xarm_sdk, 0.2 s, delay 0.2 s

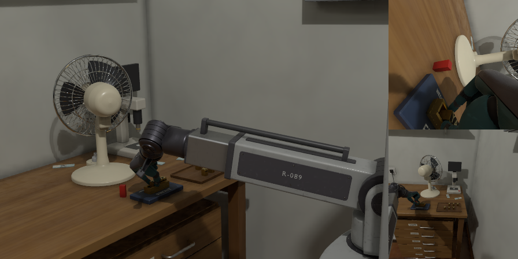R 698 74 46, 1 -55 -83, 100 0 1, 1, tips 15 34 121, 16 64 122, 7 34 79, -8 29 71, -17 31 63. Camera -311 1101 557, 62 -75 -24, -78 -63 -3
arm.set_servo_cartesian([698.3, 73.6, 46.1, 179.1, 33.4, 89.3])
arm.set_gripper_position(5)
arm.move_thumb(15.0, 33.6, 121.4)
arm.move_index(15.6, 64.5, 122.2)
arm.move_middle(6.7, 33.9, 79.0)
arm.move_ring(-8.0, 29.1, 71.2)
arm.move_little(-17.1, 31.1, 62.9)

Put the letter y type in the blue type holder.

arm.set_servo_cartesian([701.3, 75.9, 67.1, 178.2, 33.2, 90.1])
arm.set_gripper_position(78)
arm.move_thumb(14.9, 27.2, 121.4)
arm.move_index(15.6, 68.3, 122.2)
arm.move_middle(6.7, 34.4, 81.5)
arm.move_ring(-8.0, 30.1, 73.7)
arm.move_little(-17.1, 31.1, 65.9)
